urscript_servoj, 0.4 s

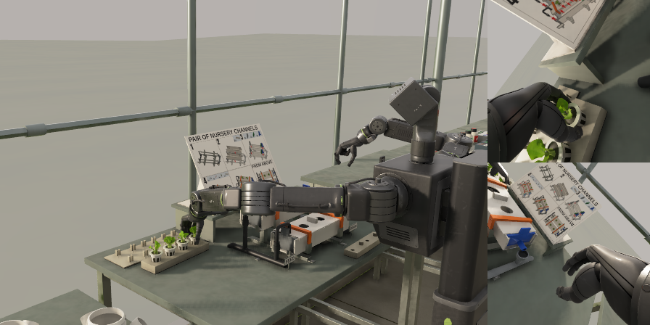R joints 117 82 -105 104 95 -56 2, 523 -377 1055, 13 5 -99, 93 34 14, 27, tips 12 19 104, 20 59 106, 6 60 106, -8 34 56, -18 33 50. L joints 88 37 -109 56 104 -33 -12, 707 266 866, 8 4 -100, -90 44 -6, 36, tips 13 -15 104, 17 -63 105, 4 -64 105, -10 -64 102, -23 -63 92. Torso joints 674. Base. Camera -517 1382 1545, 65 -72 -24, -74 -67 2
servoj([2.0445, 1.4313, -1.8266, 1.8115, 1.6630, -0.9783, 0.0351]) # right
rq_move(169) # right
set_thumb([0.012, 0.019, 0.104]) # right
set_index([0.020, 0.059, 0.106]) # right
set_middle([0.006, 0.060, 0.106]) # right
set_ring([-0.008, 0.034, 0.056]) # right
set_little([-0.018, 0.033, 0.050]) # right
servoj([1.5436, 0.6411, -1.8950, 0.9730, 1.8233, -0.5712, -0.2150]) # left
rq_move(140) # left
set_thumb([0.013, -0.015, 0.104]) # left
set_index([0.017, -0.063, 0.105]) # left
set_middle([0.004, -0.064, 0.105]) # left
set_ring([-0.010, -0.064, 0.102]) # left
set_little([-0.023, -0.063, 0.092]) # left
set_torso([0.674])
set_base([0.000, 0.000, 0.0000])

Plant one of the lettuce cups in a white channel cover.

rq_move(168) # right
set_thumb([0.012, 0.020, 0.104]) # right
set_middle([0.006, 0.059, 0.106]) # right
set_ring([-0.008, 0.034, 0.055]) # right
rq_move(158) # left
set_thumb([0.013, -0.017, 0.104]) # left
set_index([0.017, -0.061, 0.105]) # left
set_middle([0.003, -0.062, 0.105]) # left
set_ring([-0.010, -0.061, 0.102]) # left
set_little([-0.023, -0.062, 0.092]) # left
set_base([0.000, 0.000, -0.0001])
